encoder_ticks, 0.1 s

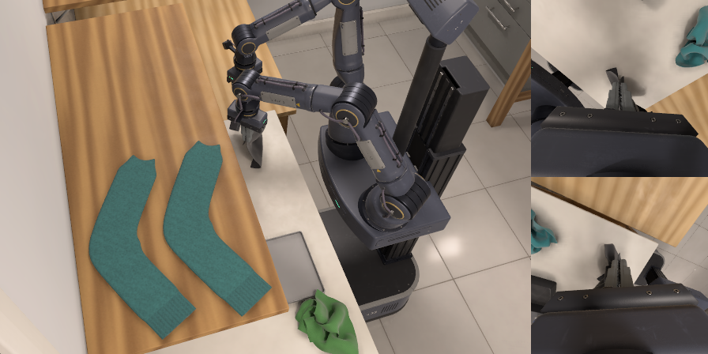R joints -1 4 -9 107 -21 67 62, 376 -322 166, 0 0 -100, -89 -46 0, 3. L joints -56 51 -15 69 -2 75 90, 419 -149 162, 0 0 -100, 70 -71 0, 3. Torso joints 462. Base. Camera 724 866 1466, -20 -54 -82, -95 30 3
2041,2097,1944,3261,1810,2812,2754,3,1411,2630,1875,2838,2023,2896,3075,3,462,0,0,2048

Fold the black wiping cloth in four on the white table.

2014,2072,1967,3256,1810,2858,2774,0,1396,2574,1866,2881,2015,2916,3085,5,462,0,0,2048
